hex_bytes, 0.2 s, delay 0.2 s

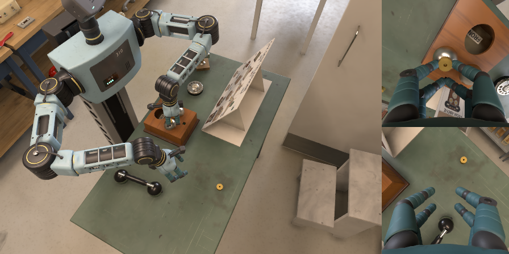R -94 949 411, 40 91 13, 30 0 -96, 36, tips 19 -26 131, 19 26 131, -19 26 131, -19 -27 131. L -125 980 645, 0 100 0, -11 0 99, 18, tips 19 17 130, 19 -17 131, -19 -6 127, -19 6 127. Base. Camera 1953, -4 85 53, 100 5 0

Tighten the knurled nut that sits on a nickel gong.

800800800800800800ACE8008008008008008008008008008008008007FC7FD801802800826F82800800800800800800800800800800800800800800800
